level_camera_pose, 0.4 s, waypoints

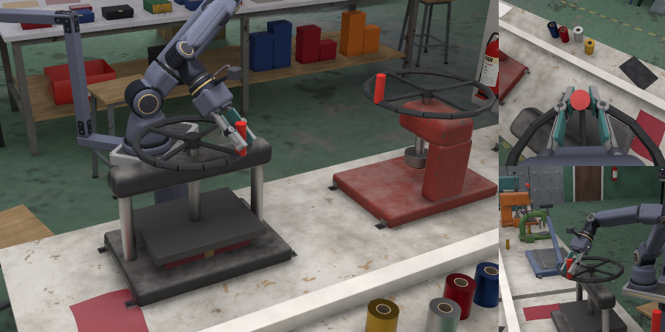R -9 581 1207, 61 71 -36, -51 1 -86, 25. Camera 934, 0 47 88, 100 -1 0
R498645552561571464449501414025

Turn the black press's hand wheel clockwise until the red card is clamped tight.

R498645553561571465450500414075
